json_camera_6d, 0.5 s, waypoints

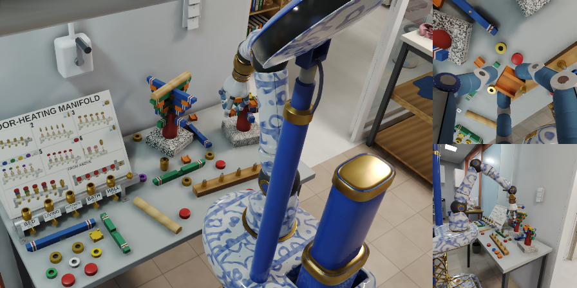R 44 -119 1699, -22 66 72, 66 64 -38, 27, tips 0 -18 146, 21 10 146, -20 10 146. Base. Camera 1964, 9 -76 -64
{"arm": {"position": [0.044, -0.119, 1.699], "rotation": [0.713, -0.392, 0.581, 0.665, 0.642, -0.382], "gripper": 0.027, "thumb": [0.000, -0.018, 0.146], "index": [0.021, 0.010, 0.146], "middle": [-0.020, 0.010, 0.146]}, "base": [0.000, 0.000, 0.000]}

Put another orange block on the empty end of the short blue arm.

{"arm": {"position": [0.092, -0.207, 1.797], "rotation": [0.905, -0.201, 0.374, 0.388, 0.750, -0.536], "gripper": 0.012, "thumb": [0.000, -0.019, 0.146], "index": [0.016, 0.009, 0.145], "middle": [-0.016, 0.009, 0.145]}, "base": [0.000, 0.000, 0.000]}
